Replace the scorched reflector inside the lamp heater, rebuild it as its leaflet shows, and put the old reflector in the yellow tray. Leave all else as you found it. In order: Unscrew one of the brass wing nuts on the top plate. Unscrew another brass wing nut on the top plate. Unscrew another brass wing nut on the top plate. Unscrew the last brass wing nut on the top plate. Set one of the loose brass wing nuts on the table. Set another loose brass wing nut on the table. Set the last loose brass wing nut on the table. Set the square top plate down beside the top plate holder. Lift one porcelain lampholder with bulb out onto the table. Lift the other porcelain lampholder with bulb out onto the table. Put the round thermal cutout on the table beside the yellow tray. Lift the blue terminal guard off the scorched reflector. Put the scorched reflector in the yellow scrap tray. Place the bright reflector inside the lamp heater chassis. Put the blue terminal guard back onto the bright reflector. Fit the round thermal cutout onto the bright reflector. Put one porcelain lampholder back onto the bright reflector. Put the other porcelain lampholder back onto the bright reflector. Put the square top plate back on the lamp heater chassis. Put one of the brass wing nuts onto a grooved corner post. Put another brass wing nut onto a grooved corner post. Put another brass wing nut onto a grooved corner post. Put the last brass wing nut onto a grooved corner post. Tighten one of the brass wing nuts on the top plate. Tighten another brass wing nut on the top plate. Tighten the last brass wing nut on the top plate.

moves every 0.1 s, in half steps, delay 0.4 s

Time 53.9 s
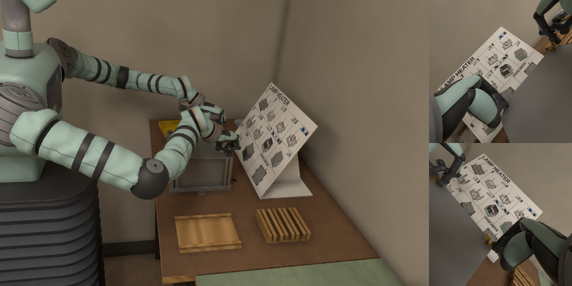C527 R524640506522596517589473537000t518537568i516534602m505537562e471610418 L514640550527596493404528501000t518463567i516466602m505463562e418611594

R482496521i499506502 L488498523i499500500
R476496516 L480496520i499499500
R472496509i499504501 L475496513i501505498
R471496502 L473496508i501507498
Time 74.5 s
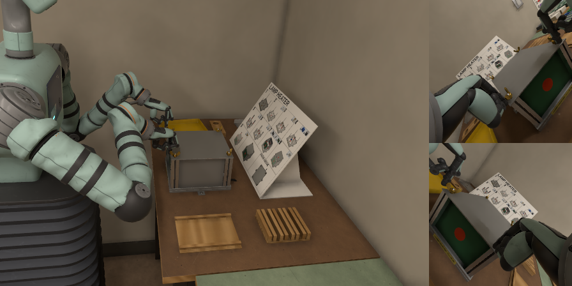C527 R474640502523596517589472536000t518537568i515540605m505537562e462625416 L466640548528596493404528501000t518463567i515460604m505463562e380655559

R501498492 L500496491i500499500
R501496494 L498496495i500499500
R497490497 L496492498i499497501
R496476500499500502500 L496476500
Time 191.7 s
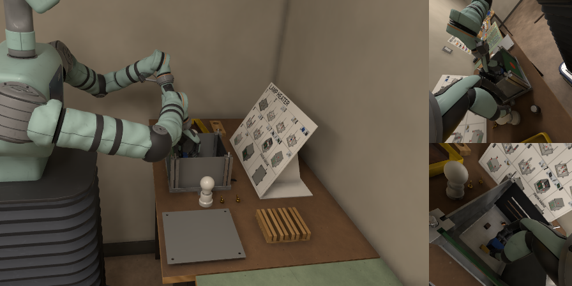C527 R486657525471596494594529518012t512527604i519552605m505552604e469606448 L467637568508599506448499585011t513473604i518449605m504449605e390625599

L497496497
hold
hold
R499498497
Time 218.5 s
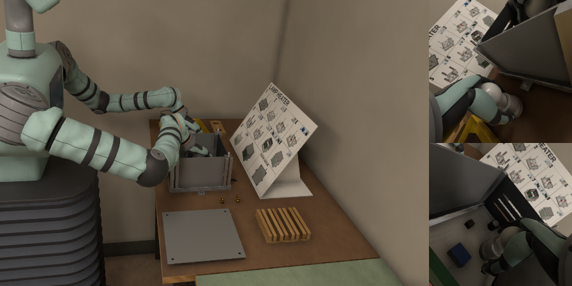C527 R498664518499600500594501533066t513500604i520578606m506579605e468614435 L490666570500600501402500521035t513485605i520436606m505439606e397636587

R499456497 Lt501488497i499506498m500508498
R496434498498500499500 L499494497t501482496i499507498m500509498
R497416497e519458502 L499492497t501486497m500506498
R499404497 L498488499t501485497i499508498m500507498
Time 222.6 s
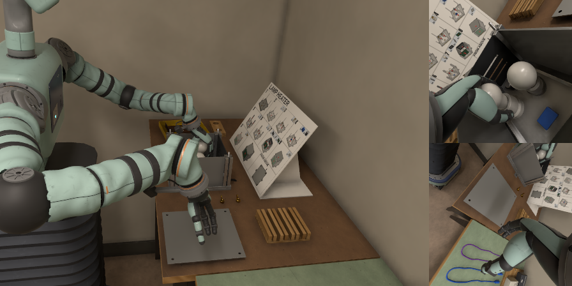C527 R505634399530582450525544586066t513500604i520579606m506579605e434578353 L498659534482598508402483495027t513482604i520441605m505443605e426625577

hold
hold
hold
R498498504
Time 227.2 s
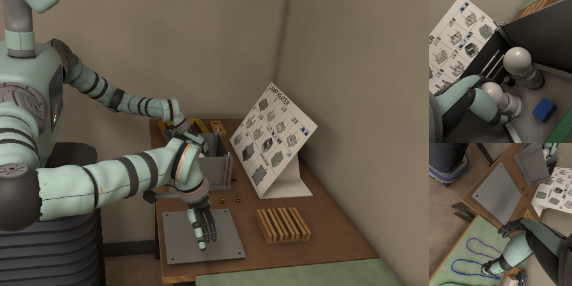C527 R505634398530581449524545586066t513500604i520579606m506579605e434578354 L495663537500600500400500496033t512484604i521438605m506440605e414631583

L498400499
L497398497502502501500
L495416482509512504500
L491440465515524507500
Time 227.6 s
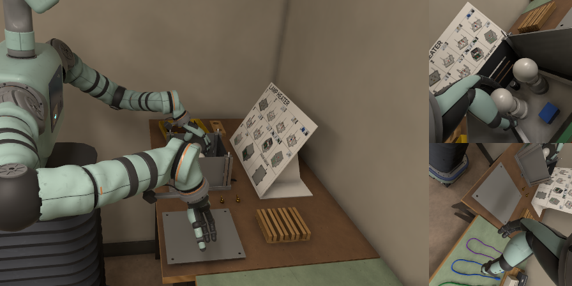C527 R505634398530581449524545586066t513500604i520579606m506579605e434578354 L495654537500600500400500496060t512496604i520423605m506425605e416628584

L491466456516530507500
L489486456516530507500
L489498456519530506500
L489502456519530506500
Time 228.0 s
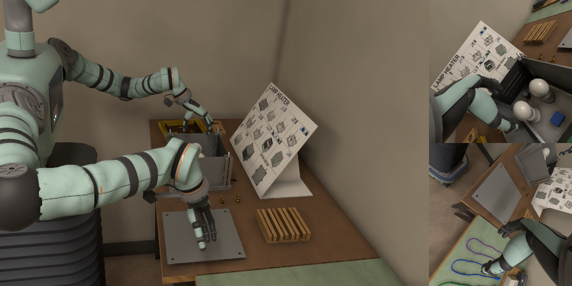C527 R505634398530581449524546586066t513500604i520579606m506579605e434578354 L494632534499600505400499503066t512500604i520422605m506422605e427616584

L489504456516530507500
L489504456516530507500
L489504456516530507500e525498463
L488504457517530506500
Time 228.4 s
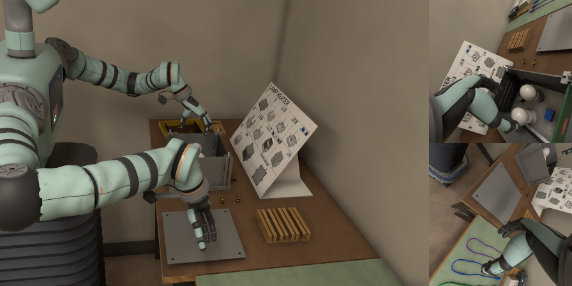C527 R505634398530581449524546586066t513500604i520579606m506579605e434578354 L493630526496598518403492522066t512500604i520422605m506422605e433613580

L488504457517530506500
L488502457516530507500
L487504455518530508500
L489504456519530506500
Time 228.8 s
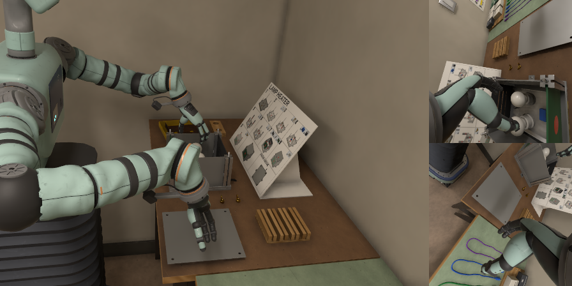C527 R505634398530581449524546586066t513500604i520579606m506579605e434578353 L491631516496595532411483542066t512500604i520422605m506422605e439611573

L488504457517530506500
L488504457516530507500
L488504459515528507500
L490502465513526506500e509500460
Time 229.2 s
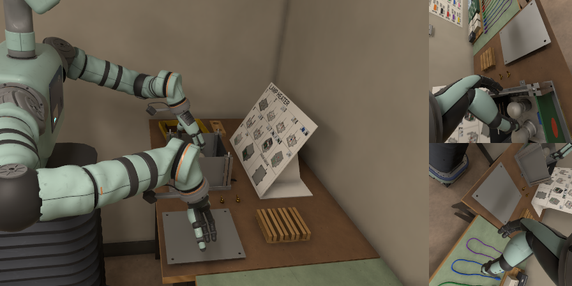C527 R505634398530581449524546586066t513500604i520579606m506579605e434578353 L489632506500589545424471558066t512500604i520422605m506422605e444608564

L492500479509516504500e503504473
L494498493504506502500
hold
hold
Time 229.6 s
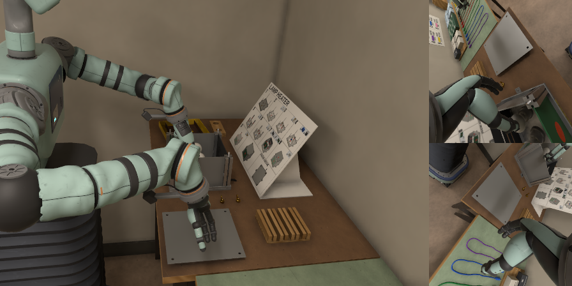C527 R505634398530581449524546586066t513500604i520579606m506579605e434578354 L488634497507583556440458569066t512500604i520422605m506422605e448606555

Lt501500500
Lt514493502i500493499m500496501
Lt538471496i501481494m499484500
Lt548449481i502469485m499465493
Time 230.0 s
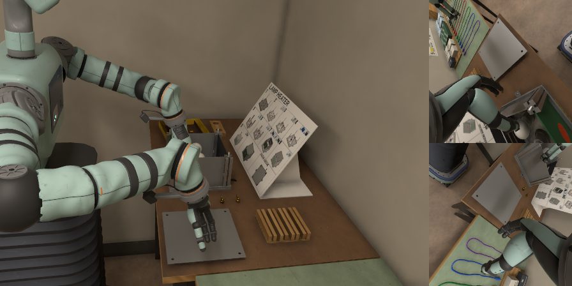C527 R505634398530581449524545586066t513500604i520579606m506579605e434578354 L487634494510580559447454571066t512500604i520422605m506422605e448606552

Lt533433465i502468481m498459485
Lt502436461i501479485
Lt487457472m499486490
Li500494494m500492493
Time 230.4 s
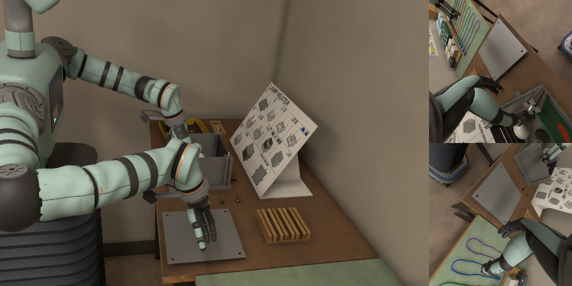C527 R505634398530581449524545586066t513500604i520579606m506579605e434578354 L487634494510580559447454571063t537487605i521410602m505412606e448606552

Lt491494497m500494494
Lt494497499
Rt514508501i500507498m500503500 Li500499499m500499498
Rt537527496i501518494m500512500
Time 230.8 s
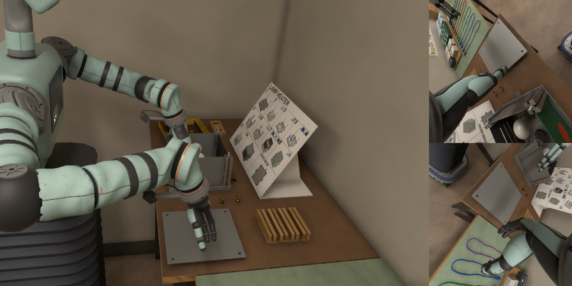C527 R505634398530581449524545586066t513500604i520579606m506579605e434578354 L487634494510580559447454571027t558420566i522384586m504377592e448606552

Rt547549482i502534483m499530496 Lm500500499
Rt534565467i502532481m498544483
Rt500567460i501520486m498536481
Rt488544471i500509492m499520485
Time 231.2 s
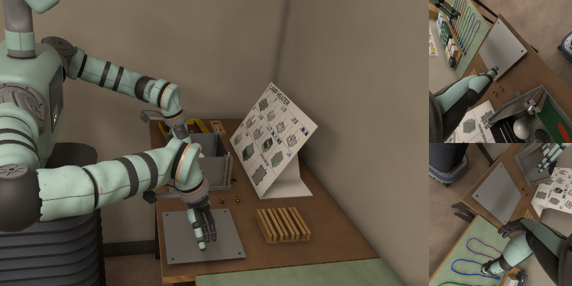C527 R505634398530581449524545586065t520503605i520582605m506580605e434578354 L487634494510580559447454571025t547413562i522380582m504371586e448606552

Rt483521488i500506494m500508492
Rt490506499m500503497
R497500501t495502500 L497502501
R497524501 L498524499
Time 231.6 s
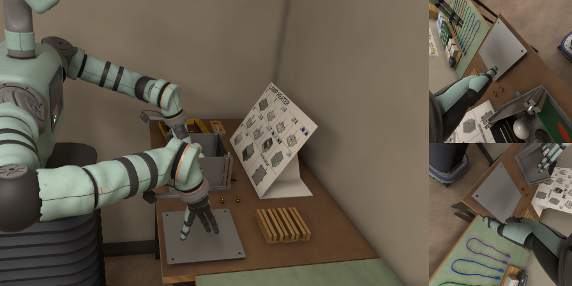C527 R505634398530581449524545586040t566565576i523614588m504621593e434578354 L487634494510580559447454571025t547413562i522379582m504371585e448606552

R497548501t498501499 L498548499
R499558502501498498500 L498560499
R500560500 L498562499
R498560499 L498562499499502497500
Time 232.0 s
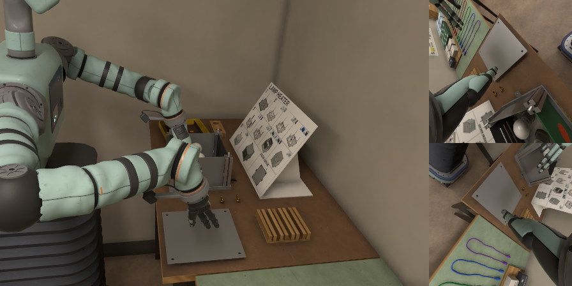C527 R505635398530581449524545586026t548586564i523620582m504629586e434578354 L487635494510580559447454571025t547413562i522379582m504371585e448606552

R497560501 L499560497
R497558503 L498558499
R497554503 L498554499
R497546501 L498548499
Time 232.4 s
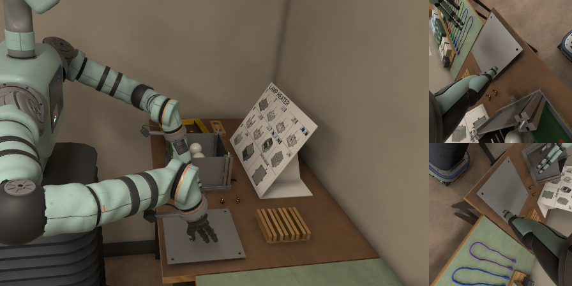C527 R505647398531581450523545586025t546587563i523620582m504629586e434586354 L487647493509580559447454571025t546413562i522379582m504371585e445614551

R497538503 L496538498
R497520507 L497520497
R494504513 L500504491
R496496514 L500498491
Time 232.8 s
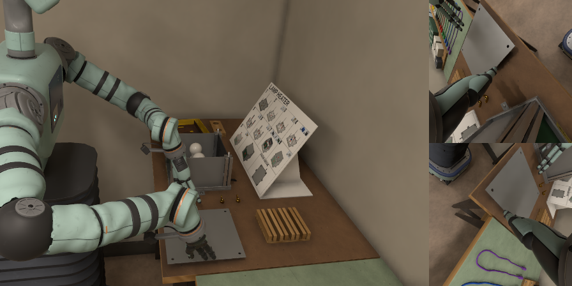C527 R505661398531581449523545586025t546587563i523620582m504629586e435594355 L488661493510580559447455571025t546413562i522379582m504371585e441621550

R496496514 L500496491
R496496514 L500496489
R496494514i500501499 L500496489i500499499m500499499
R497492512i500501499 L499492493i501499499
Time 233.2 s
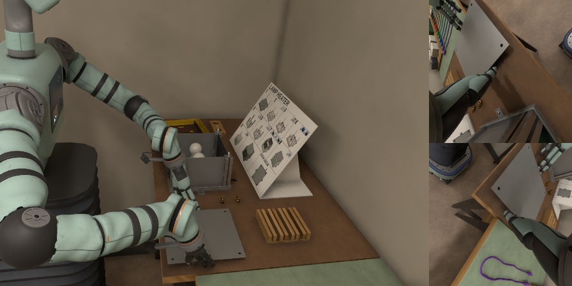C527 R505667399531581450523545586025t546587563i523620582m504629586e435598356 L488667491510580559447455572025t546413562i522379582m504371585e440623548

R499488508i501504495 L498490495i501497496m501496496
R497486507i501504495 L497486497m501495495
R495484506i501505493m501504495 L497484497i501497495m501494494
R495480506m501505495 L496480498i501496495m501495495
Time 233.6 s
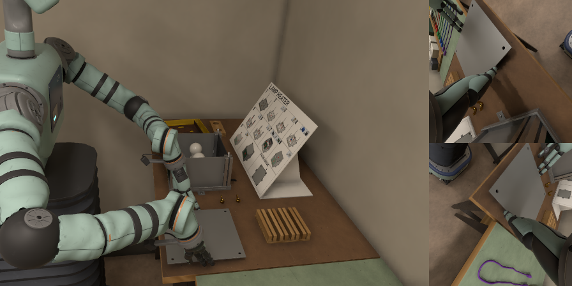C527 R505667401531580449524545586022t546587563i522618585m503626589e436599357 L488667489510580559447455571022t546413562i522382584m503375589e440623546

R498474505i500504495m501505494 L495476498i501496494m501495494
R498470505i501506493m501506493 L496472498i501496493
R498468505m501505493 L496468498i501495493m501494494
R498464505i501506493m501505493 L496462498i501495492m501493492
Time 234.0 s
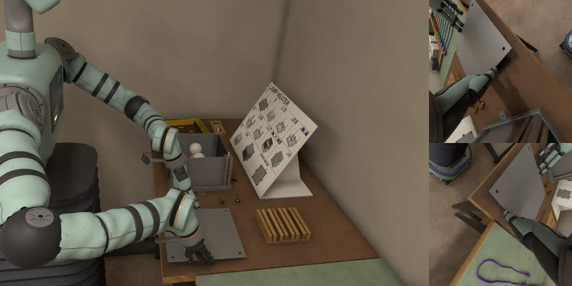C527 R505665401531580449524546586021t546587563i522617585m503625590e436598357 L488665489510580559446454571021t546413562i522382585m503375590e441622546

R498462505i500506493m500505493 L496462498i501496492m501492491
R496472505m500505492 L496472498i501496492
R495484506i500506492 Li501496492m501493491
R497490507i501507492m501505492 Li501495492m501495493
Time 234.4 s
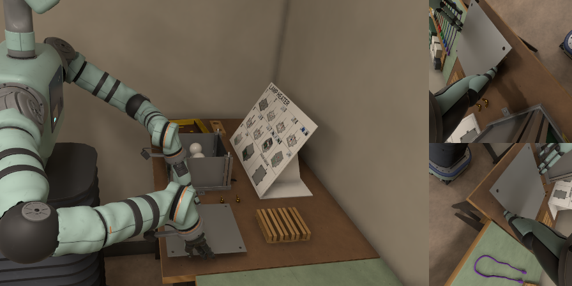C527 R505660401531580449523546586023t546587563i523618584m504628588e436594356 L488660489510580559446454571022t546413562i522382584m503375590e442620547

Rm501505492 L496492494i501494493m501496495
Ri501507491m501502496 Li501492489m501494492
Ri501506492m501505492 Li501493493m501497496
Ri501506491m501505491 Li502491490m501496494
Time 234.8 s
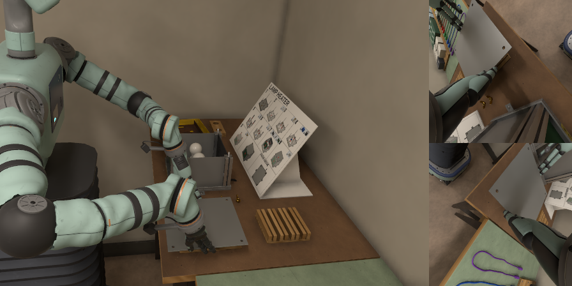C527 R505656400531580448524546586023t546587563i522618584m503628587e436592355 L488656490510580559446454571023t546413562i522382582m503371586e443619547

Rm501506490 Lm501496493
Ri502507490m501505489 Li501493492m501494491
Li501495493m500494492
R496478509i502507489m501506487 L496478494i501496495m500493491
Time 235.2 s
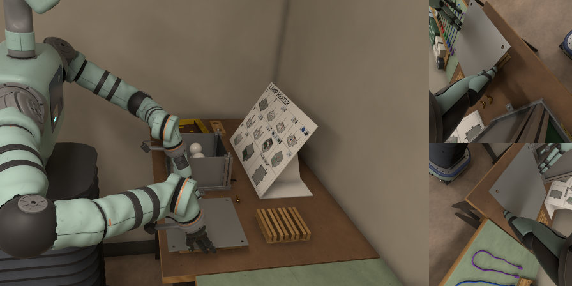C527 R505656400531580448524546585023t546587563i522619584m503627588e436592355 L488656490510580560446454571024t546413562i522382581m504371585e443619547

R495450511m501510486 L496450494i502495494
R495428511i502506490m501512484 L496428494i502495495m500494492
R495420511i502503494m501509489 L494420493i502495494m501494493
R495420511i503505491m502509489 L494418493i502496495e528440502
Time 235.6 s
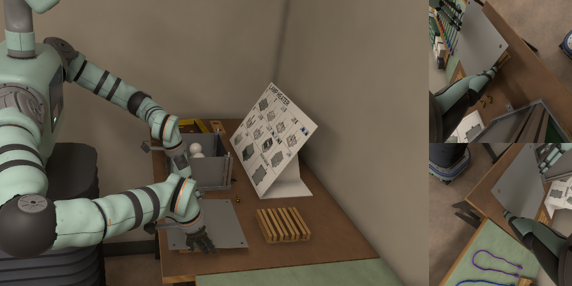C527 R505656400531580448524546585023t546587563i522620583m504625588e436592355 L488656490510580560446454571024t546413562i522380581m504371585e443619547

R494420513i503503494m502510489 L496418494i502495494m501493491e527432503
R495422522i502503494 L496422505e520440509
R494430537i502503494m502511487 L495428522i502494492m500492489e510456522
R492446558i502504491m502510489 L493446541i502495494e501472536
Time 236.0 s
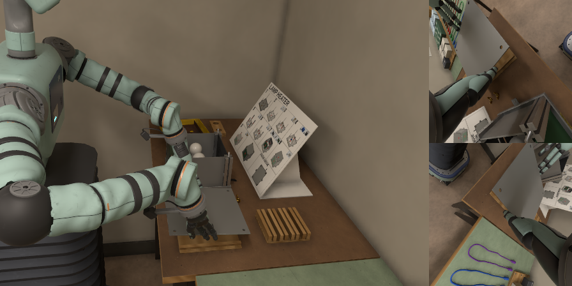C527 R505644400531580448524546585024t546587563i522622580m503626585e435584354 L488644490510580560446454571024t546413562i522380582m504373587e447612547

R490466575i501502493 L492466558i502494492m500492489e492488551
R489482583i501503491 L489482568497500501500m500492488e485500557
R488490585i501506490m503508489 L489490568m501492487e481508557
R488492585i501507491m503507490 L490492566i502494491m501492487e476510557
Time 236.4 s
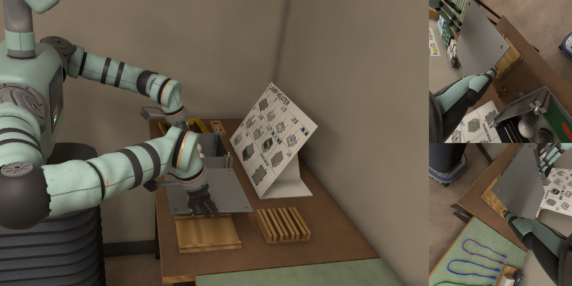C527 R505629403531580448524546585024t546587563i523621580m503627585e436577355 L488629492510580560446454571024t546413562i522380583m504372588e451599551

R488492585m503506491 L490492566i502494490m501492487e472512558
R486492586m503506492 L490490566m501492487e468512556
R486492586i500507493m503505492 L489492568i502494490m502492487e465514552
R487492586 L489494568i502494490m502492486
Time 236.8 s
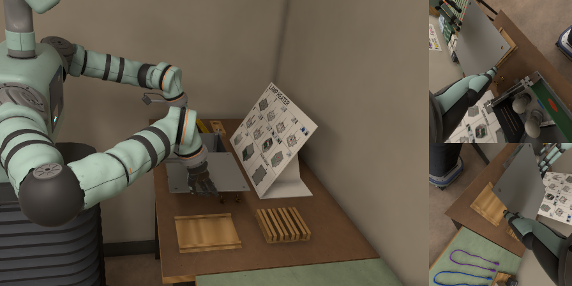C527 R504625419530580448525547585025t546587563i523619580m503630583e449583363 L486625509509580560446454570024t546413562i522381583m503372587e446599567

R487494586m503505493 L490494566i502494490m502492486
R488494585 L492494567i502494489m502492486
R486492584i499506493m503506493 L490494566i502494489m502492485
R486492584 L490492566e458516540
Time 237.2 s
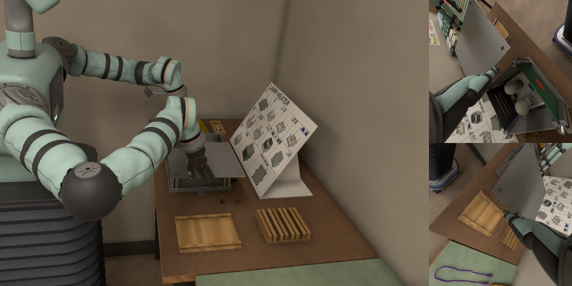C527 R502625433530580448524547585025t546587563i523620579m504630584e457585370 L485625524509580560446454570024t546413562i522380583m503372587e440600577

R486492584i499506492 L490492566496504498500i502496491m502492484e456520535
R486492584i499506492 L490494566i502493488m502491484e457516533
R486492584i500506492m503506492 L490494566i503491487m503492486e457510531
R486492584i500508490m504506492 L491494564i502493492m503491488e459508528
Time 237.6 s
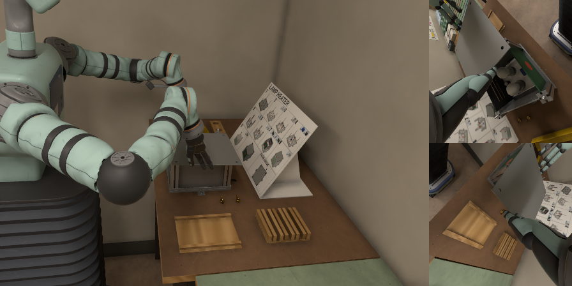C527 R501625450530580447525547585025t546587563i523620581m504629585e466586383 L484625540509580560446453570024t546413562i522380582m503372587e431601588

R486492584m504506492 L492492562i502494493e459508523
R487498573m504507490 L491498553e464512517
R488508556i500509488m504508489 L493510536i502495494m503491490
R491514535 L495516515
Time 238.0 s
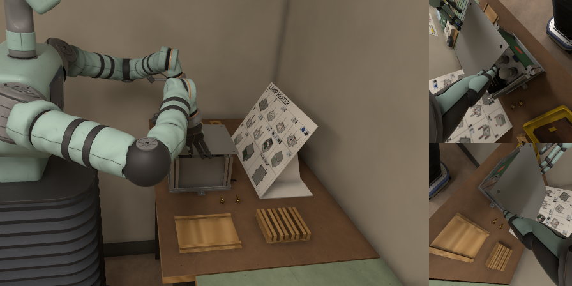C527 R499625466530579447525547585023t546587563i522618583m503628587e474586398 L482625557509580559446454570024t546413562i522380579m503373582e421604596

R492516518 L498516499i502495494m503491490
R494512508i500508489m504505492 L499512488m502492490
Rm505506492 L498502486i501495494m502492490
R492496507 L498496486i501495494m502492490
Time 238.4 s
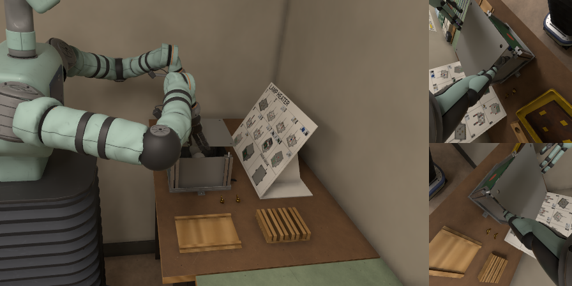C527 R498627480530579447525547585024t546587563i522619583m503628587e477587411 L481627570509580559446454570024t546413562i523379579m503372583e412607601

Rm504507489 Lm502492490
Rm504505492 Li501496494m502493491
Rm503505492
Ri501507490m503504493 Li501495494
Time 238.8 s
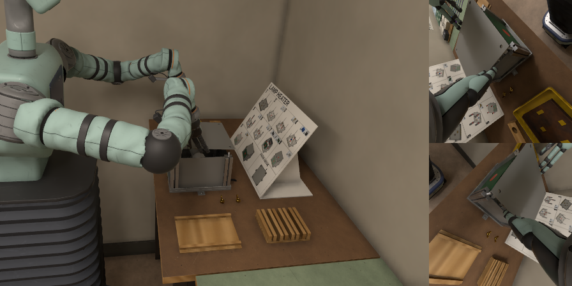C527 R498630482530579447525547585025t546587563i522620582m504629586e477589412 L481630572509580560446453570025t546413562i523379580m504371584e410609601

R494498504m502507488 L498498486i501495494
R493502501m502504492e496518498 L497504483i501496495m502493491
R492504499m501507488 L497506483i501495493
R493506501m501504492 L498504486
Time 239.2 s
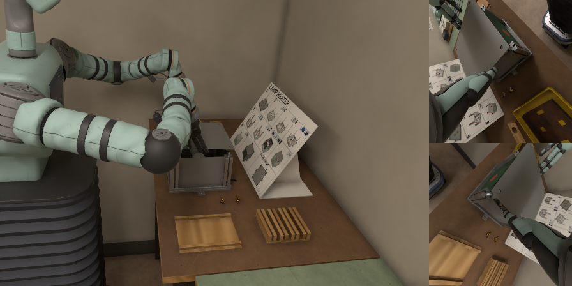C527 R498630482531580448524547585025t546587563i522620582m505629586e477589412 L481630572509579560446453570024t546413562i523380582m504372586e410609601

R494506504m501506487 L497504488i501494493m502492489
R495504506i501506489m500504491 L497504488m502492489
R495502506i502506489m500505489 L498502490i501494493
R493498510i502506490m500510484 L497500492m503491488
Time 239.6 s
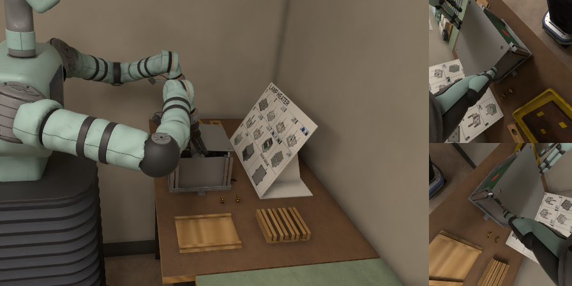C527 R498632481531580448524546585025t546587563i522621582m505629586e476592411 L481632571509580560446453570024t546413562i523381582m504372586e410610600

R493496510i502504492m500512483 L497500492i501496494
R493496506i502504492m500509487 L497498488i501497495
R493498501i502503493m500509488 L497498483i501495492
R496498498i502503493m501510488 L500498480m504491487
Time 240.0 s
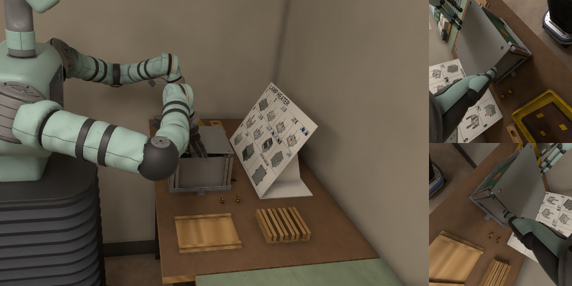C527 R498634481531580448524546585024t546587563i522622580m505626586e476593411 L481634571509580560445454570024t546413562i522380582m503372586e410612600

R497496501i502503493 Li502494491
R499496508i502503493m501511488 L500498489m505491487
R497496512i502502493m502510489 L499496493
R492496512i501503492 L495496496i501497495m504491486
